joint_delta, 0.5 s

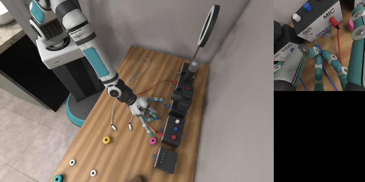R joints -18 41 109 141 24 24, 687 268 53, 61 46 -64, -52 -38 -77, 6, tips 0 -8 144, 97 -32 141, 10 8 146, -9 8 146, -98 -32 141. Torso joints 661. Camera 868 65 719, -46 27 -85, 51 86 -1

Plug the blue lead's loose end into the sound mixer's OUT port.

R490520458492481515494t500500500i501500500m496499499r504499499l500500500
